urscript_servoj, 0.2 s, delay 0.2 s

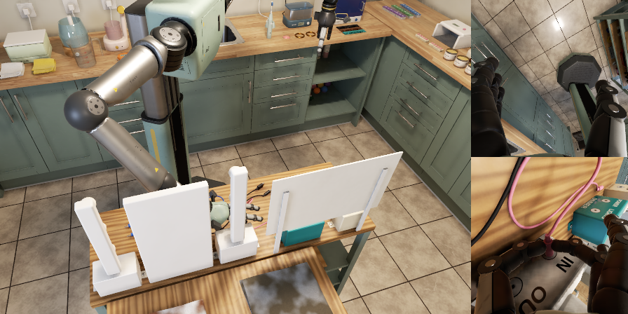R joints 69 101 -125 109 10 6 58, 401 -490 39, 69 26 -68, 57 39 73, 5, tips 0 -13 129, 23 78 145, 0 10 130, -23 77 145. L joints -31 135 18 104 -59 31 -138, 501 418 275, 0 0 -100, 0 -100 0, 126, tips 0 76 145, 23 -74 147, 0 -74 147, -23 -74 147. Torso joints 830. Base. Camera 572 -1123 994, -21 69 -70, 95 30 1
servoj([1.1975, 1.7625, -2.1841, 1.9067, 0.1687, 0.1062, 1.0157]) # right
rq_move(245) # right
set_thumb([0.000, -0.013, 0.129]) # right
set_index([0.023, 0.078, 0.145]) # right
set_middle([0.000, 0.010, 0.130]) # right
set_ring([-0.023, 0.077, 0.145]) # right
servoj([-0.5493, 2.3532, 0.3154, 1.8105, -1.0296, 0.5371, -2.4049]) # left
rq_move(0) # left
set_thumb([0.000, 0.076, 0.145]) # left
set_index([0.023, -0.074, 0.147]) # left
set_middle([0.000, -0.074, 0.147]) # left
set_ring([-0.023, -0.074, 0.147]) # left
set_torso([0.830])
set_base([0.000, 0.000, 0.0000])

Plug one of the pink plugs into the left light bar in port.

servoj([1.1869, 1.8076, -2.1644, 1.9413, 0.1524, 0.1142, 0.9903]) # right
rq_move(237) # right
set_thumb([0.000, -0.016, 0.129]) # right
set_middle([0.000, 0.011, 0.130]) # right
servoj([-0.5456, 2.3507, 0.3141, 1.8141, -1.0307, 0.5355, -2.4049]) # left
set_base([0.000, 0.000, -0.0003])
